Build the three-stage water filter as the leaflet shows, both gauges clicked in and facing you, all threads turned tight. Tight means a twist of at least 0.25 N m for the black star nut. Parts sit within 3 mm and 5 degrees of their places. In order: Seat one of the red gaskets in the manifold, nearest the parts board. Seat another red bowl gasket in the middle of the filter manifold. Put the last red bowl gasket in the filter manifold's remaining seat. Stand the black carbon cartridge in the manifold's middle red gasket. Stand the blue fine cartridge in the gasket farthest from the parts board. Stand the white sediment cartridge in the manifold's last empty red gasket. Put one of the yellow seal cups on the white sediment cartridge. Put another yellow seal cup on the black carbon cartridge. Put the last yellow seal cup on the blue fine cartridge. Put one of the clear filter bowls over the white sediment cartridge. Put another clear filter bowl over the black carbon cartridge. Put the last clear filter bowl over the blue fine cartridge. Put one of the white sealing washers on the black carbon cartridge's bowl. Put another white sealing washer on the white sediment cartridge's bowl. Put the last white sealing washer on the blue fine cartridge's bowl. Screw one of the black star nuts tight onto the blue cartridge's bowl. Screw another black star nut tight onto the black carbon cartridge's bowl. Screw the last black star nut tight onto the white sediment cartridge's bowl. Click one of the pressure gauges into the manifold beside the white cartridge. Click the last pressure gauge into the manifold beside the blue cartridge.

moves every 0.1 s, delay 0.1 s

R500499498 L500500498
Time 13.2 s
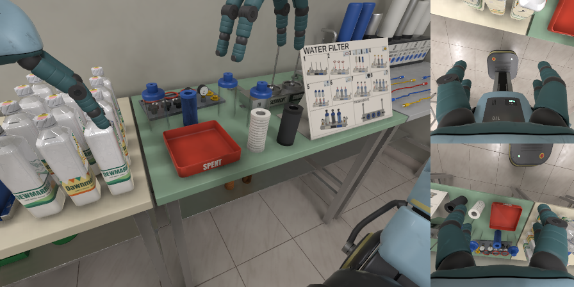C537 R520514337500600500419500442112t519434631i519566631m481566631r481434631e571496295 L449531301500600500581500558112t519566631i519434631m481434631r481566631e434496228 E465537

R502504500500501501500
R505511503499502503500e511508508
R511522508497505505500e522516511
R518534513495507508500 L500499499
R523545518493509511500
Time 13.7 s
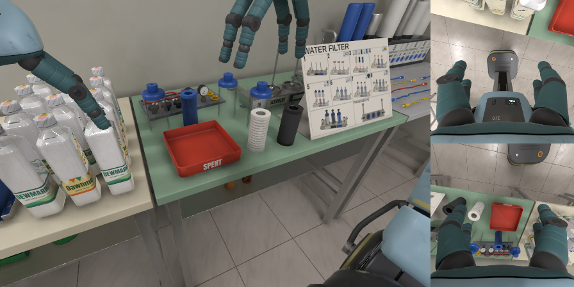C537 R522518339497600498417496444112t519434631i519566631m481566631r481434631e574498296 L449531301500600500581500558112t519566631i519434631m481434631r481566631e434496228 E465537

R527552521493511513500
R528556522492512514500
R529558522492512514500
R529559522492512514500
R529559522492512514500
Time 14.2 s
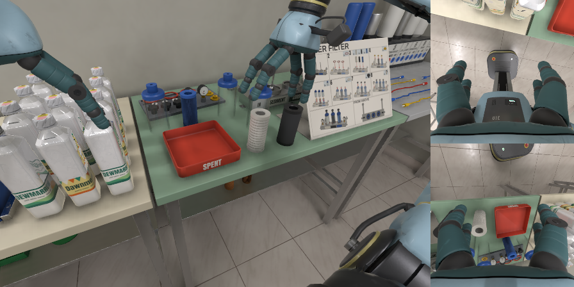C537 R532540348477597489412474460112t519434631i519566631m481566631r481434631e591514302 L449531301500600500581500558112t519566631i519434631m481434631r481566631e434496228 E465537

R527557521492511513500
R524554520492510512500e522553503
R520547517494509510500e515531496
R517536512495507507500
R512523507497505504500
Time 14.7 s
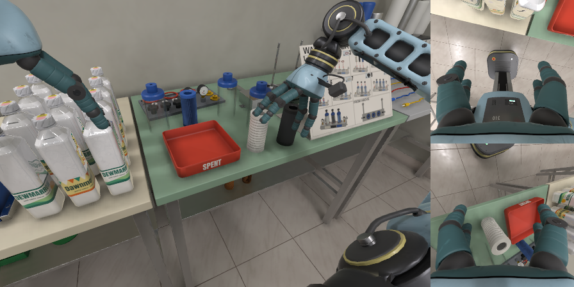C537 R541562357458589483414455477112t519434631i519566631m481566631r481434631e602537305 L448531301500600500581500558112t519566631i519434631m481434631r481566631e434496228 E465537

R508512503
hold
hold
hold
hold
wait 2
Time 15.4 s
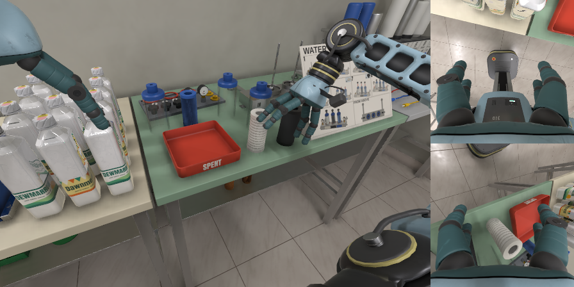C537 R544567358455588482414452480112t519434631i519566631m481566631r481434631e604538303 L448531301500600500581500558112t519566631i519434631m481434631r481566631e434496228 E465537

R499499498
R499498497
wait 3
L500499499
L500494499
L500488498
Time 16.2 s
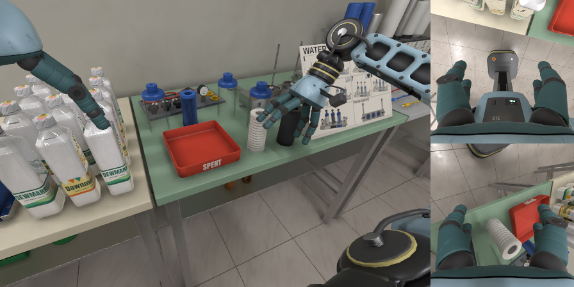C537 R544567358455588482414452480112t519434631i519566631m481566631r481434631e604538303 L448531301500600500581500558112t519566631i519434631m481434631r481566631e434496228 E465537

L499483498
L499482498
L500486498
hold
hold
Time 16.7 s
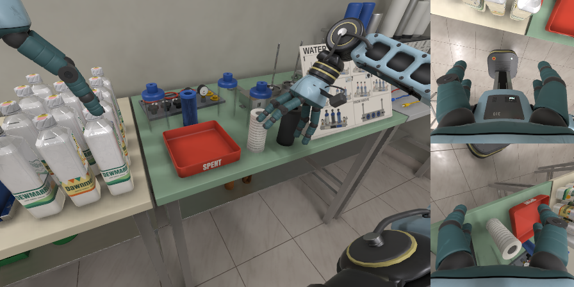C537 R544567358455588482414452480112t519434631i519566631m481566631r481434631e604538303 L448526301500600500581500558112t519566631i519434631m481434631r481566631e435496229 E465537

hold
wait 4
L499499497
hold
hold
hold
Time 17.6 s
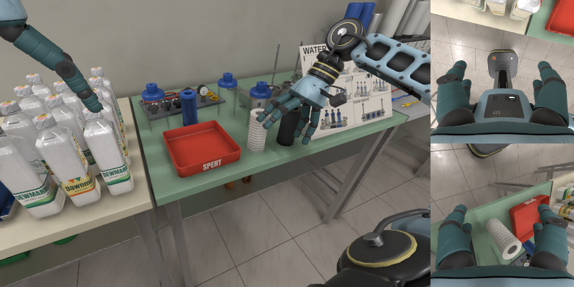C537 R544567358455588482414452480112t519434631i519566631m481566631r481434631e604538303 L448525300500600500581500558112t519566631i519434631m481434631r481566631e436496229 E465537

hold
L500499499
R500496499 L500496499
R500492499e500494500 L500492498e501493501
R500486499e500488500 L500487498e501487500
R499482498e500481500 L500482498e500480499
R499477498e500477500 L499478498e500477500
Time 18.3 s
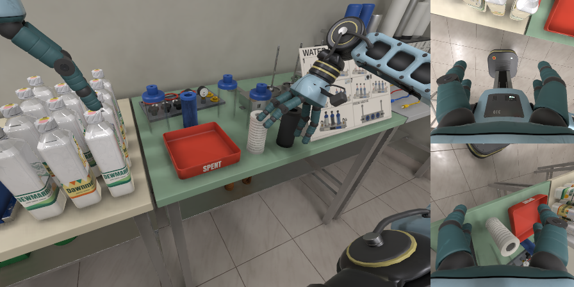C537 R544566358455588482414452480112t519434631i519566631m481566631r481434631e604538303 L448524300500600500581500558112t519566631i519434631m481434631r481566631e436497229 E465537

R499472498e500475500 L499473498e501474501
R500468499e499473501 L499469499e502473502
R500465499e499473502 L500466499e503473503
R500466499e499473502 L500467498e502473503
R500469498e500473501 L500469498e501473502
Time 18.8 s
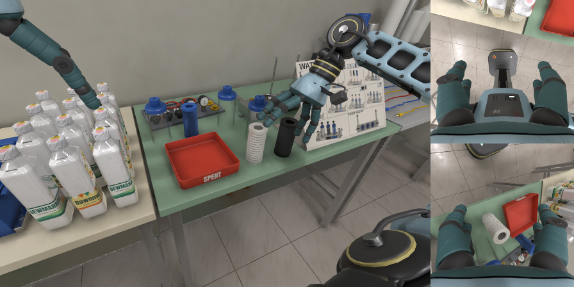C537 R544565358455588483414452480112t519434631i519566631m481566631r481434631e604539303 L448523300500600500581500558112t519566631i519434631m481434631r481566631e436497230 E465537

R500471498e500473500 L500471498e500473501
R500472498e500473500 L500472499e500472501
R500471499e500472500 L500472499e500472501
R500471499e500471500 L500471498e501471501
R500470499e500471500 L500470498e501472501
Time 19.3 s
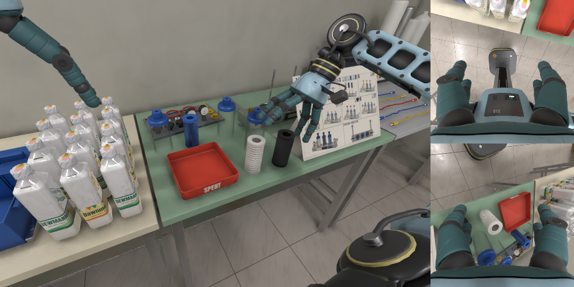C537 R544565358455588482414452480112t519434631i519566631m481566631r481434631e604539303 L448523300500600500581500558112t519566631i519434631m481434631r481566631e436497230 E465537

R499471498e500472500 L500471498e501472501
R499470498e500473500 L499471498e501472501
R499471498e500473500 L499472498e500472501
R500470498e500472500 L499471498e500472501
R500472498e500472500 L500472498e500472501
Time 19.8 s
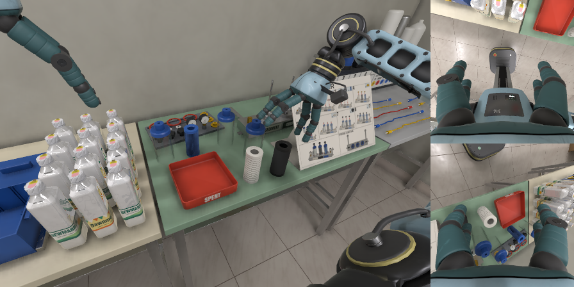C537 R544565358455588482414452480112t519434631i519566631m481566631r481434631e604539303 L448523300500600500581500558112t519566631i519434631m481434631r481566631e437497230 E465537

R500471498e500472500 L500471498e501472501
R500471499e500473500 L500472498e501472501
R500470499e500473501 L500471498e501473502
R500472499e500473501 L500472498e500473501
R500471498e500473500 L500471499e500473502
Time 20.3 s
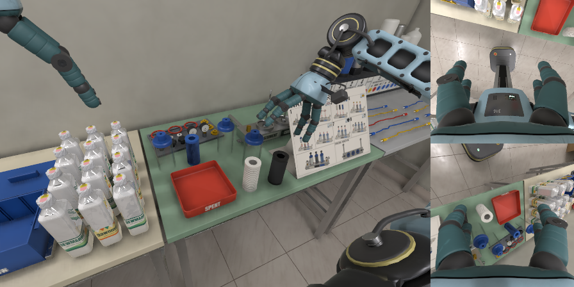C537 R544565358455588482414452480112t519434631i519566631m481566631r481434631e604539303 L448523300500600500581500558112t519566631i519434631m481434631r481566631e436497230 E465537

R500471498e500472500 L499471498e500472501
R499471498e500472500 L499471498e501472501
R499471498e500472500 L499472498e501472501
R499470498e500473501 L500471498e501472501
R500470498e500472500 L500471498e501472502
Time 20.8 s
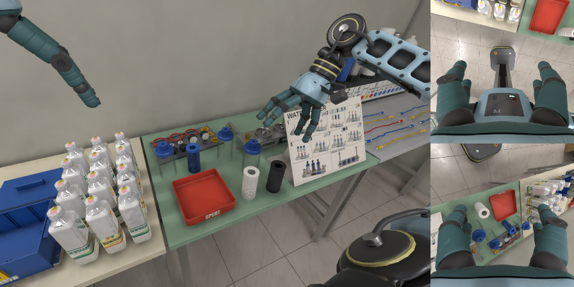C537 R544565358455588482414452480112t519434631i519566631m481566631r481434631e604539303 L448523300500600500581500558112t519566631i519434631m481434631r481566631e436497230 E465537

R500471498e500473500 L500471498e501472501
R500471498e500472500 L500471498e501472501
R500471498e500472500 L500472498e500472501
R500471498e500472500 L500471498e500472501
R500472498e500472500 L499473498e500472501
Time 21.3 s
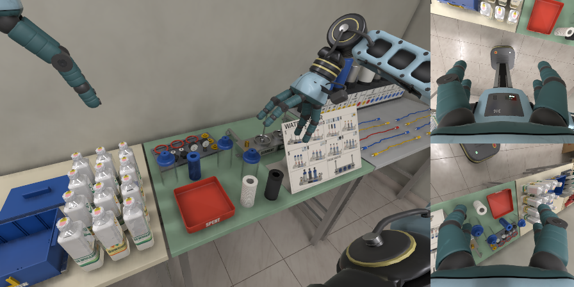C537 R544565358455588482414452480112t519434631i519566631m481566631r481434631e604538303 L448523300500600500581500558112t519566631i519434631m481434631r481566631e436496230 E465537

R500475498e500472500 L499475498e499472500
R500479498e501474499 L499479498e498474499
R499484498e500480500 L500484498e499480500
R499489499e500488500 L500489498e500488500
Re499495502
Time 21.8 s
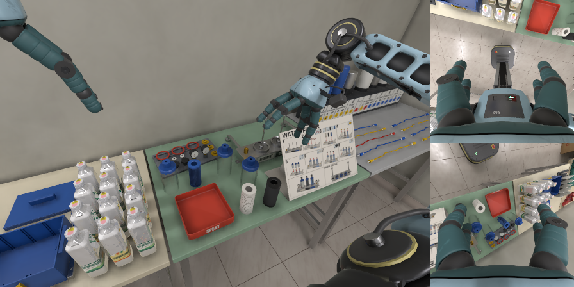C537 R544567358455588482414452480112t519434631i519566631m481566631r481434631e604538302 L448525300500600500581500558112t519566631i519434631m481434631r481566631e436496229 E465537

R500496499
hold
hold
hold
B501499499
B503494496
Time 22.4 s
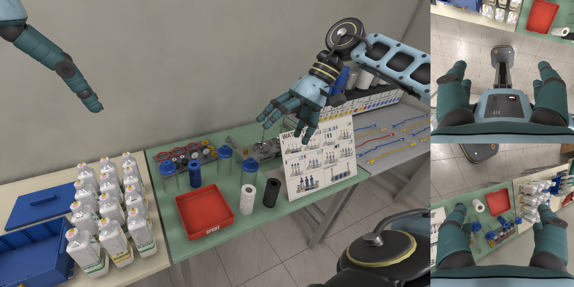C537 R544567358455588482414452480112t519434631i519566631m481566631r481434631e604537302 L448525300500600500581500558112t519566631i519434631m481434631r481566631e436496229 E465537

B507485491
B512475484
B517466478
B520459473
B522453470
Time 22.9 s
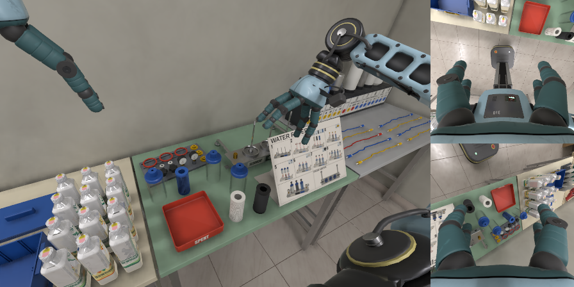C537 R544566359455588483414453480112t519434631i519566631m481566631r481434631e605538305 L448525301500600500581500558112t519566631i519434631m481434631r481566631e437496231 E465537

R502500499 B524448467
B526444465
B527443463
B526444463
B525446465
